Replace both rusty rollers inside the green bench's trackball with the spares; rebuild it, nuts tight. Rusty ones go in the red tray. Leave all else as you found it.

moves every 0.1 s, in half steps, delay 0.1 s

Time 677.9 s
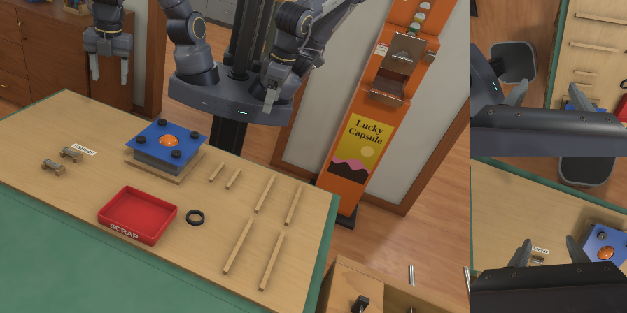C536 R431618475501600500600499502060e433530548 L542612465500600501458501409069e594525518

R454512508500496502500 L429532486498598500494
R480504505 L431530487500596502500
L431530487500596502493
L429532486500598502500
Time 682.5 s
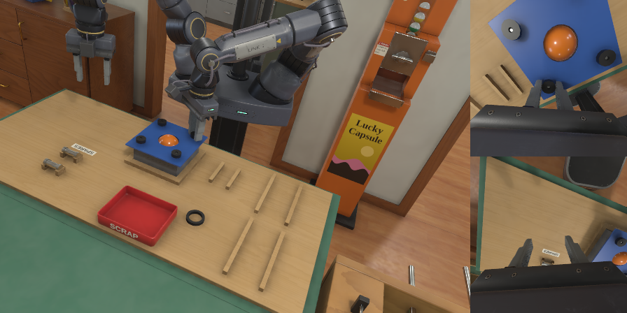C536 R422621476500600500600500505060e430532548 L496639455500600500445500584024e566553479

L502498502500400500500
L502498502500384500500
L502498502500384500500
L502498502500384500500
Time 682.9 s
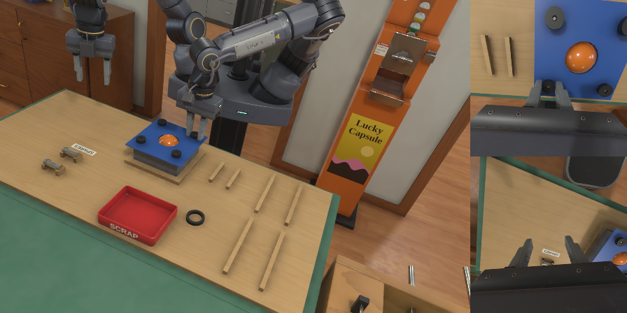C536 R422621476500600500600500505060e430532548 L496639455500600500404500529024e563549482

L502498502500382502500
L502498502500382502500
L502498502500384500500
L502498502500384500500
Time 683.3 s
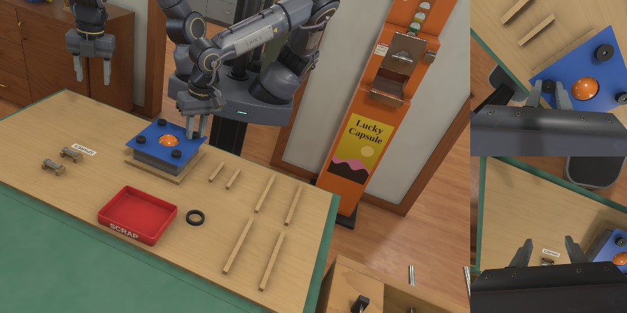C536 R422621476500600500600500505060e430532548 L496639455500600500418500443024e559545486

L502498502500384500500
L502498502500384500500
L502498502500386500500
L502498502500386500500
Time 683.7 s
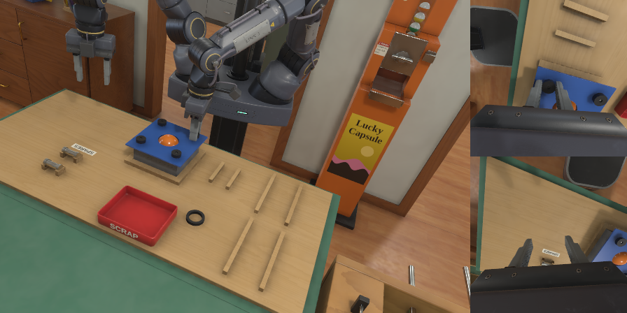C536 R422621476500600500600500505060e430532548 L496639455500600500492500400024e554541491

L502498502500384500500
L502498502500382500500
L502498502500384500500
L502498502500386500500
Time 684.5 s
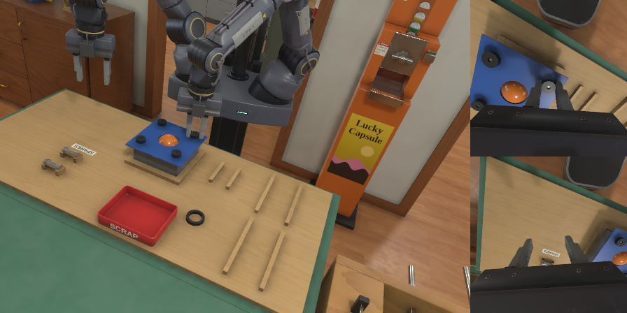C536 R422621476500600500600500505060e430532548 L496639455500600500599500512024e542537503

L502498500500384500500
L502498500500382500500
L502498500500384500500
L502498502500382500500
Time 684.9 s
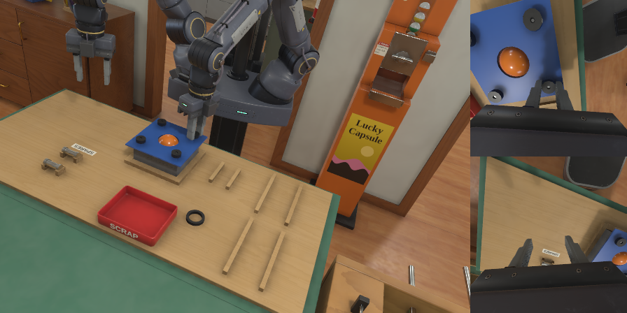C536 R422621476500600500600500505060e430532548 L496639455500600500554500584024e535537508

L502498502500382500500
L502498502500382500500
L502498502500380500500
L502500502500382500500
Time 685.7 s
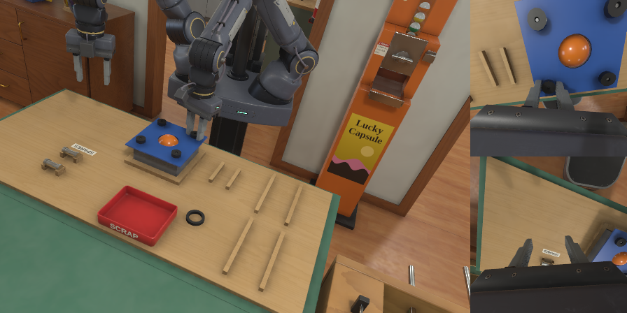C536 R422621476500600500600500505060e430532548 L495638455500600499418500557034e520542520

L504498502500510500500
L504498502500552500500
L504498502500594500500
L502498502500612500500
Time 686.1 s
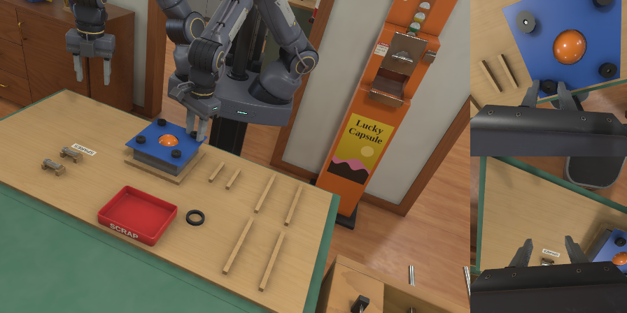C536 R422621476500600500600500505060e430532548 L496639455500600500435500576033e521542519

L502498500500616500500
L502498500500616500500
L502500502500618500500
L502498502500616500500
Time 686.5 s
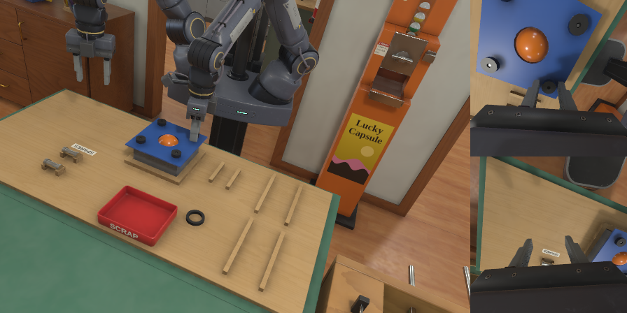C536 R422621476500600500600500505060e430532548 L496638455500600500518500598033e529539513

L502498502500616500500
L502498502500616502500
L504500502500618500500
L504498500500616500500
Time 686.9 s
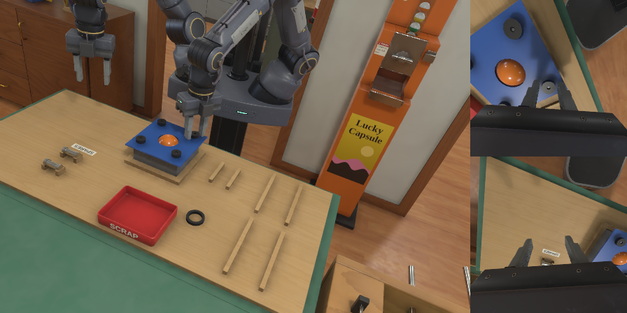C536 R422621476500600500600500505060e430532548 L496638455500600500588500548033e537537507

L502498502500618500500
L502498502500616500500
L502500502500616500500
L502500500500616500500
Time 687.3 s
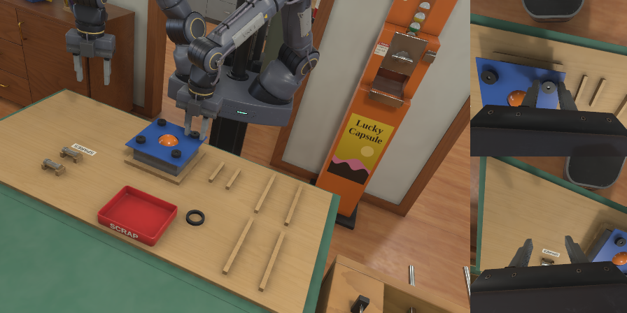C536 R422621476500600500600500505060e430532548 L496639455500600500592500461033e544538501

L502498502500616500500
L502498502500614500500
L502498502500618500500
L502498502500616500500
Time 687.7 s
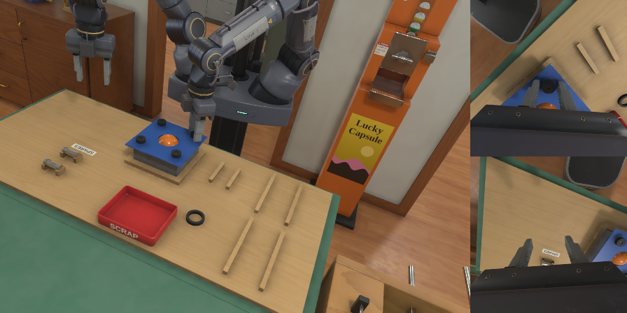C536 R422621476500600500600500505060e430532548 L496639455500600500528500404033e550540495

L504500502500616500500
L502500500500616500500
L502500502500614500500
L502498502500616500500
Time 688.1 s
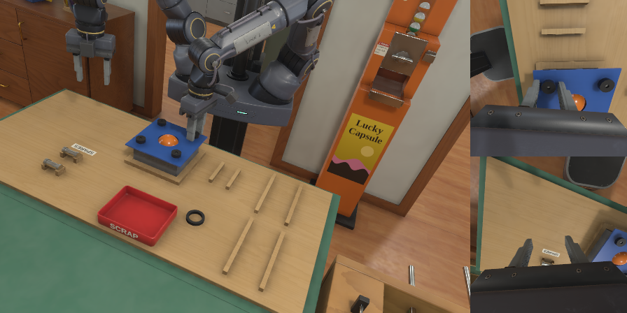C536 R422621476500600500600500505060e430532548 L496639455500600500443500418033e556543489

L502498502500618500500
L502498500500616502500
L502500502500616502500
L504500502498618500500
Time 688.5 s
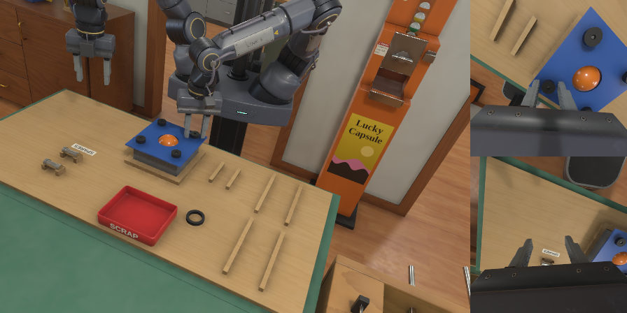C536 R422621476500600500600500505060e430532548 L496638455500600500400500492033e561547484

L502500502498618500500
L502498502500616500500
L502498502500606500467
L502498502500568500500
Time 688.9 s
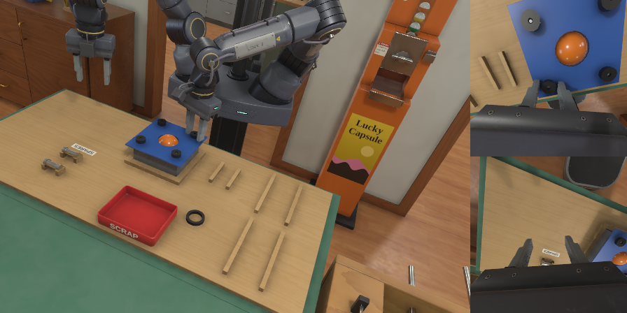C536 R422621476500600500600500505060e430532548 L496639455500600500431500572033e565551480

hold
hold
L502500500500500500500
hold
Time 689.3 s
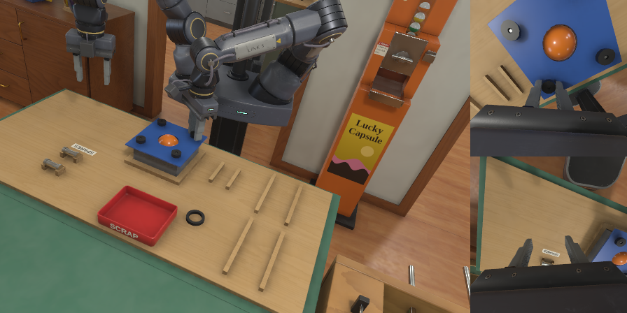C536 R422621476500600500600500505060e430532548 L496639455500600500446500584024e566553479

hold
hold
L502498502500450500500
L502498502500400500500
L502498502500384500500
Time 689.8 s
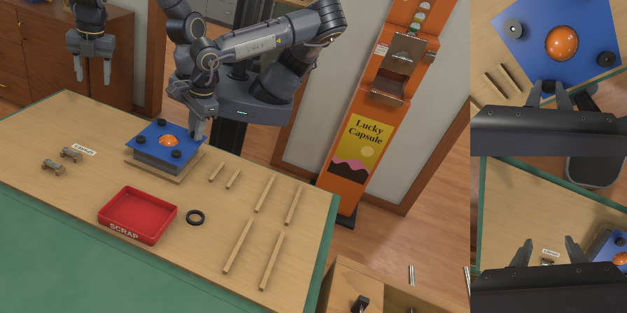C536 R422621476500600500600500505060e430532548 L496639455500600500435500576024e565552479

L502498502500384502500
L502498502500384500500
L502498502500382500500
L502498500500382500500
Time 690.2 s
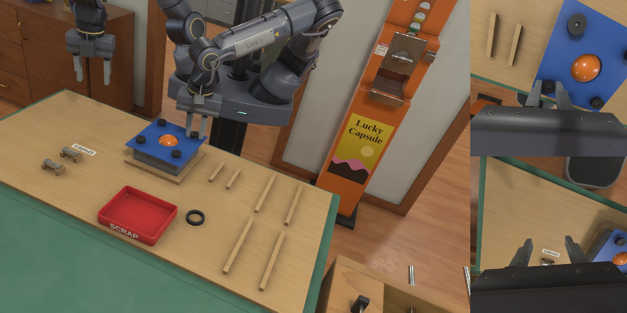C536 R422621476500600500600500505060e430532548 L496638455500600500400500498024e561547484

L502498500500382500500
L502498502500384500500
L502498502500384500500
L502498502500384500500
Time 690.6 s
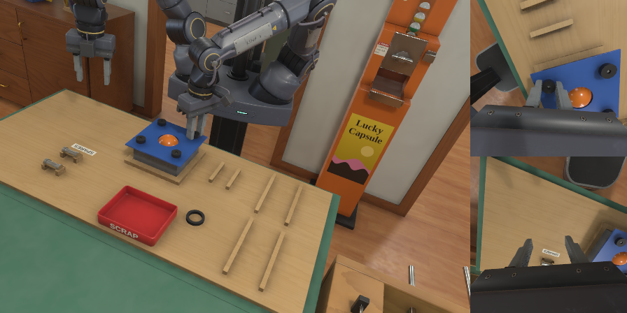C536 R422621476500600500600500505060e430532548 L496638455500600500440500420024e557543489

L504498502500384500500
L504498502500382500500
L504498502500384500500
L502498502500384500500
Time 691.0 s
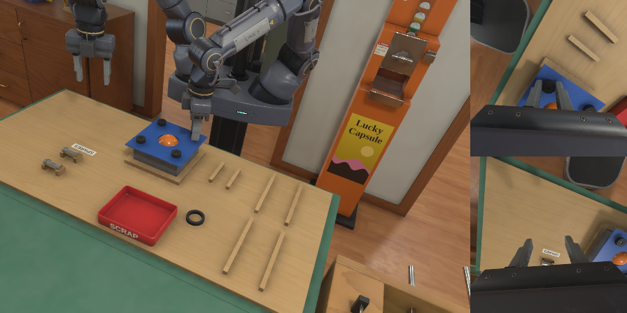C536 R422621476500600500600500505060e430532548 L496638455499600500524500403024e552540494

L502498502500382500500
L502498502500384500500
L502498502500384500500
L502498502500386500500
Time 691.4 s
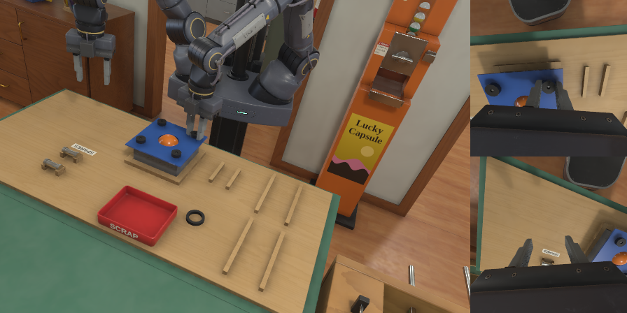C536 R422621476500600500600500505060e430532548 L496638455500600500591500458024e545538500

L502498502500386500500
L502498502500384500500
L502498502500384500500
L502498502500384500500
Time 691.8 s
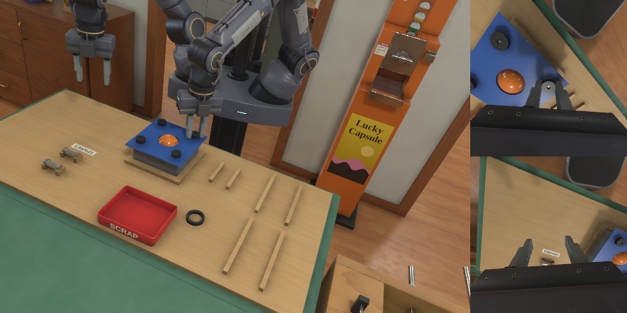C536 R422621476500600500600500505060e430532548 L496638455500600500590500544024e539537506

L502500502500384500500
L502500502500384500500
L502500502500384500500
L502500502500384500500
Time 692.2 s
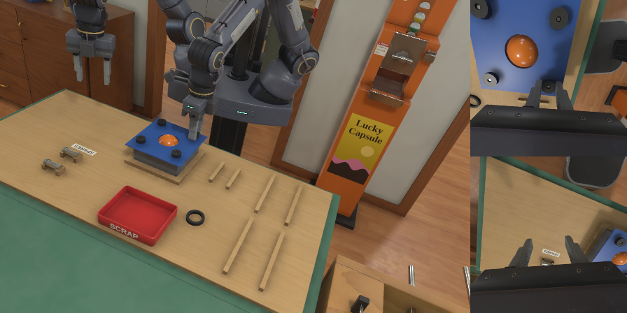C536 R422621476500600500600500505060e430532548 L496638455500600500522500597024e531538512

L502500500500382500500
L502500500500382500500
L502500500500390500510
L502498500500434500509
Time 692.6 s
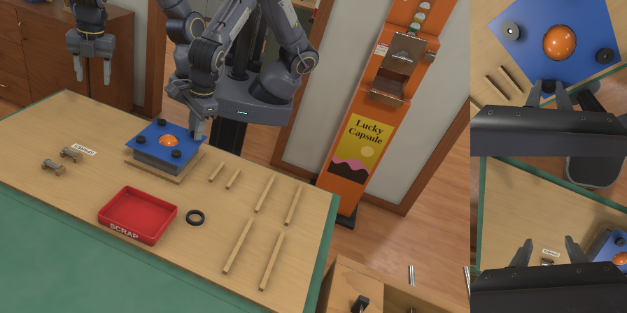C536 R422621476500600500600500505060e430532548 L496638455500600500438500579024e523541518

L502500500500478500500
L504500502
L504500502500508500500
L504498502500550500500e510494493
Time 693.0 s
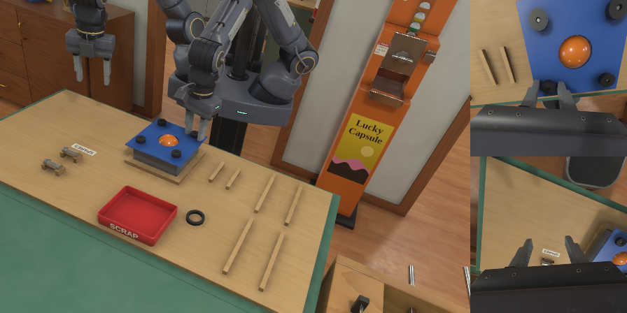C536 R422621476500600500600500505060e430532548 L496638455500600500417500556033e521542519

L502498502500594500500
L502498502500614500500
L502498500500616502500
L502498500500616502500
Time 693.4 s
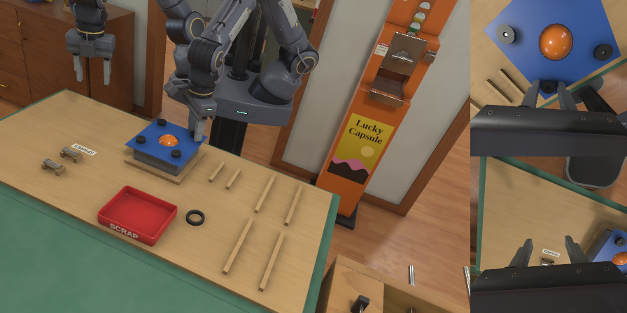C536 R422621476500600500600500505060e430532548 L496638455500600500463500593033e525540516

L504498502500618500500
L504498502500618500500
L502498502500618500500
L502500502500616500500
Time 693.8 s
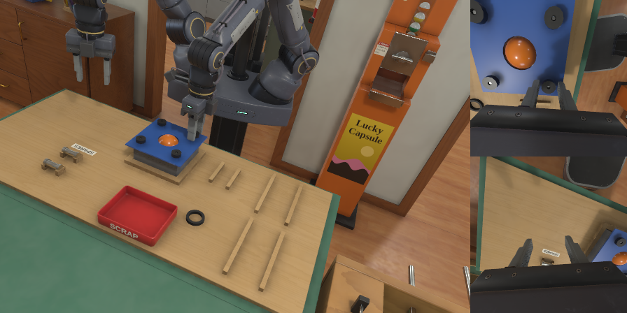C536 R422621476500600500600500505060e430532548 L496638455500600500549500587033e533537510

L502498500500614500500
L502498500500616500500
L502498502500618500500
L502498502500616500500
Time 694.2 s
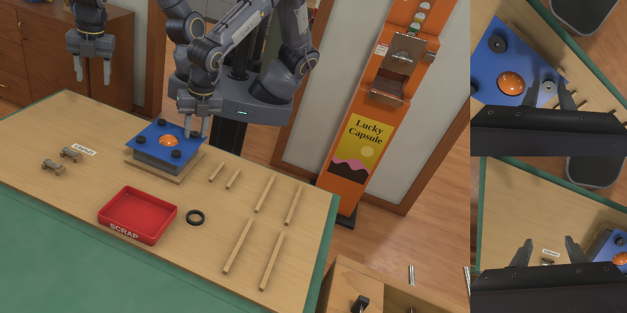C536 R422621476500600500600500505060e430532548 L496638455500600500599500516033e541537504

L504500502500616500500
L504500502500616500500
L502498502500618500500
L502498502500616500500
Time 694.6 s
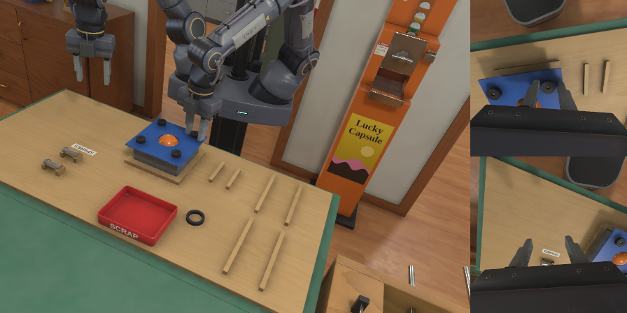C536 R422621476500600500600500505060e430532548 L496638455500600500575500434033e547538498

L502498500500614500500
L502498502500616500500
L502500502500616500500
L502500502500614500500
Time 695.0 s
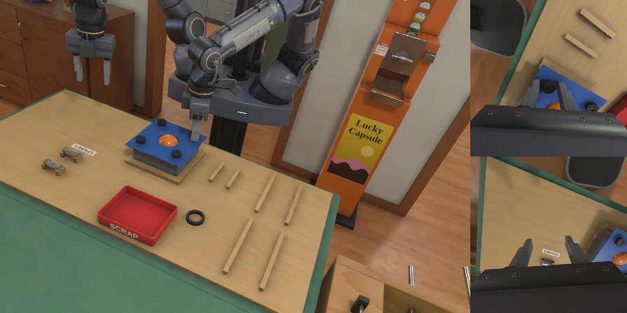C536 R422621476500600500600500505060e430532548 L496638455500600500495500400033e553541492

L502500502500616500500
L502498502500618500500
L502498502500614500500
L502498502500616500500
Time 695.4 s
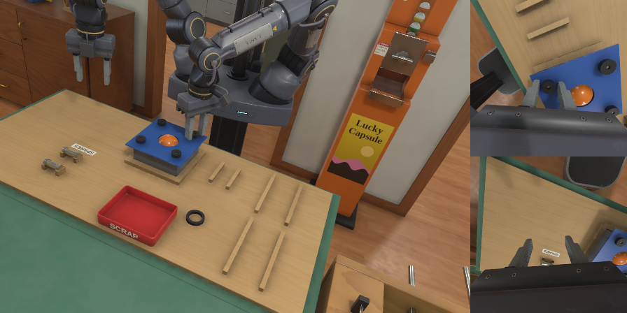C536 R422621476500600500600500505060e430532548 L496638455500600500419500441033e559544487

L502500500500618500500
L502500500500616500500
L502500502500618500500
L502498502500616500500
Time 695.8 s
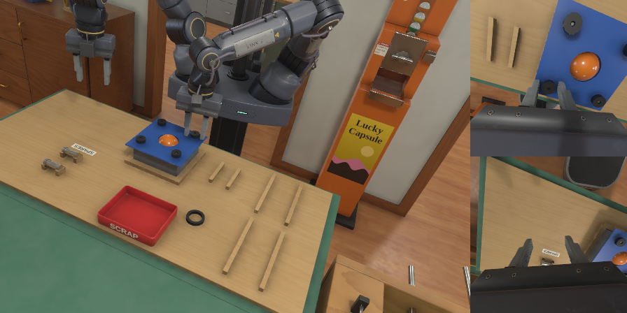C536 R422621476500600500600500505060e430532548 L496638455500600500403500526033e563549482

L502498502500606500467
L502498502500568502500
hold
hold
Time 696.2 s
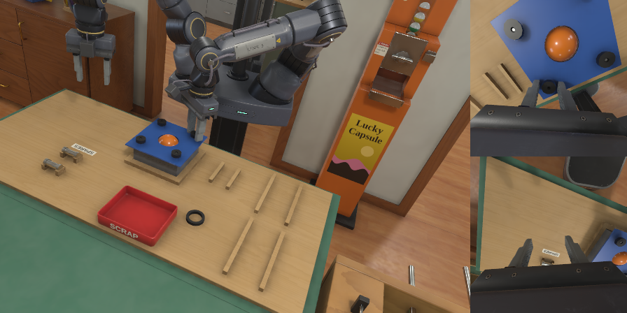C536 R422621476500600500600500505060e430532548 L496638455500600500445500584033e566553479

L502500502500500500500
hold
hold
hold
L502498500500450500500
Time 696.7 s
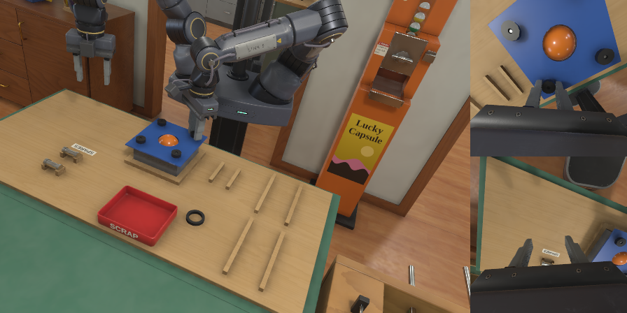C536 R422621476500600500600500505060e430532548 L496638455500600500447500585024e566553478

L502498500500400500500
L502498502500382500500
L502498502500382500500
L502498502500382500500
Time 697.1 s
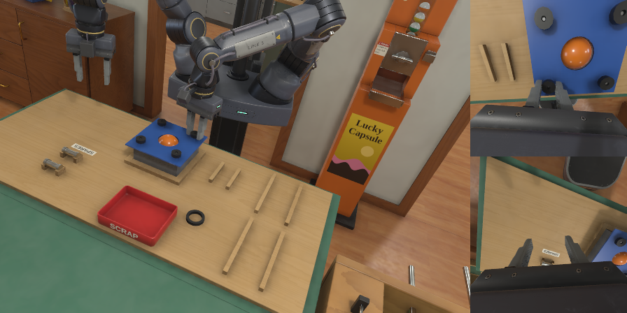C536 R422621476500600500600500505060e430532548 L496638455500600500409500541024e564550481

L502498502500384500500
L502498502500382500500
L502498502500382500500
L502498502500382500500
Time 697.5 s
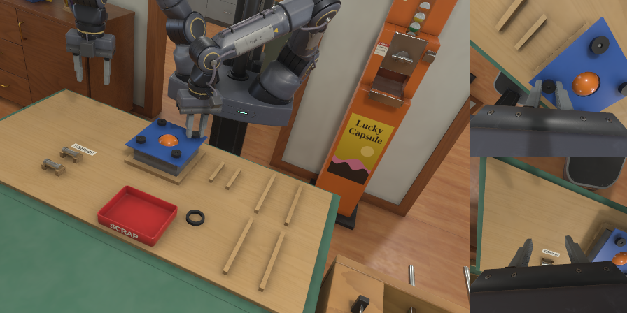C536 R422621476500600500600500505060e430532548 L496638455500600500411500454024e559545486

L502498502500386500500
L502498502500382500500
L502498502500382500500
L502498502500382500500
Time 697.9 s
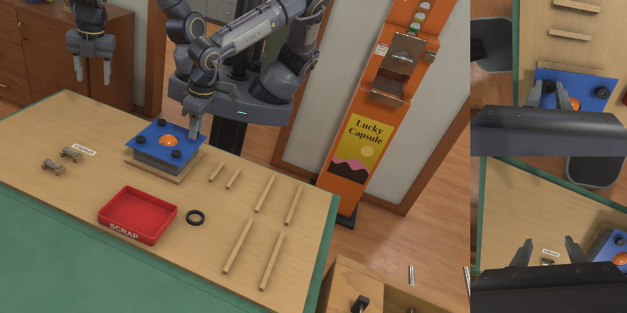C536 R422621476500600500600500505060e430532548 L496638455500600500479500402024e554541491

L502498502500384500500
L502498502500382500500
L502498502500382500500
L502498502500380500500
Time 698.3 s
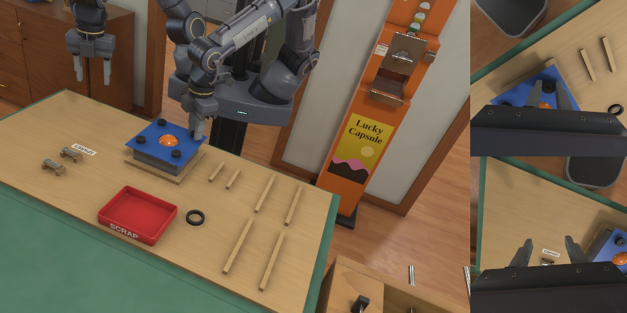C536 R422621476500600500600500505060e430532548 L496638455500600500563500422024e549539497

L502498502500382500500
L502498502500386500500
L502498502500384500500
L502498502500380500500
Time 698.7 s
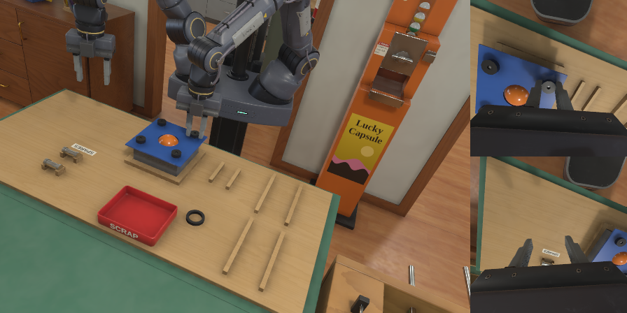C536 R422621476500600500600500505060e430532548 L496638455500600500600500500024e542537502

L502498502500382500500
L502498502500386500500
L502498502500386500500
L502498502500386500500
